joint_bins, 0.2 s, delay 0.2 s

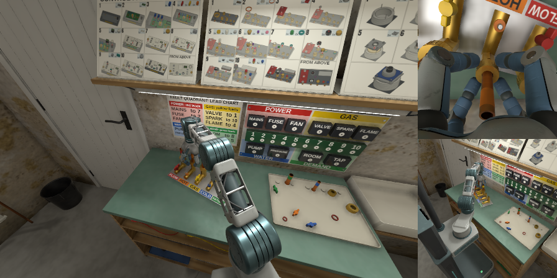R joints -34 -2 51 55 1 74 -7, 613 392 90, 0 0 -100, 74 68 0, 37, tips 0 -28 157, 29 0 157, 0 28 157, -27 0 157. Torso joints 550. Base. Camera 25 180 735, 78 15 -61, 19 -98 0

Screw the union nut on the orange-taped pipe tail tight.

126 131 128 127 128 128 144 35 128 132 126 122 128 125 128 122 125 134 128 125 128 128 128 128
